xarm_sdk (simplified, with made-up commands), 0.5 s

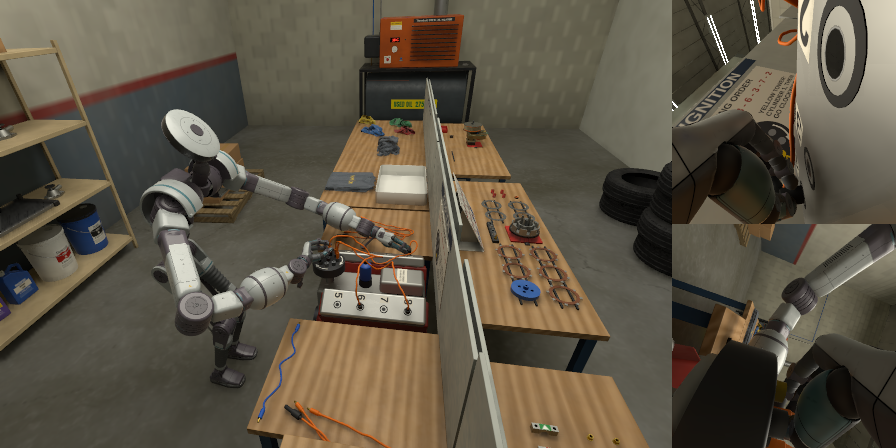R 667 27 165, 76 62 -17, -59 78 20, 5, tips 16 45 152, 33 70 155, 9 71 156. L 1030 196 69, 88 -5 -47, -28 75 -60, 6, tips 19 -42 153, 33 -65 153, 9 -72 155. Base. Camera 999 -1333 1148, -18 84 -52, 98 18 -4
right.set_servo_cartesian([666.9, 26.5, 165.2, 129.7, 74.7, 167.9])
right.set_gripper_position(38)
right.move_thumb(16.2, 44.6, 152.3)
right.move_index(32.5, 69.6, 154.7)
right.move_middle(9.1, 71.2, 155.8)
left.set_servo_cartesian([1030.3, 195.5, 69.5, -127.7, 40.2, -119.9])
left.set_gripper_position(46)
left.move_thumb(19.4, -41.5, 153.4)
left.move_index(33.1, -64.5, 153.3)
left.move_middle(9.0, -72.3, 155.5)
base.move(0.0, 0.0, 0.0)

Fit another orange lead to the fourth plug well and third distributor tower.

right.set_servo_cartesian([666.7, 27.2, 169.4, 131.1, 74.8, 169.1])
right.set_gripper_position(0)
right.move_thumb(28.5, 92.6, 126.7)
right.move_index(28.3, 43.0, 141.8)
right.move_middle(6.4, 45.0, 140.4)
left.set_servo_cartesian([1031.2, 196.5, 73.6, -128.4, 40.0, -120.6])
left.set_gripper_position(1)
left.move_thumb(22.0, -50.9, 151.2)
left.move_index(33.1, -64.7, 153.4)
left.move_middle(8.8, -64.6, 152.7)
base.move(0.3, -0.2, 0.0)
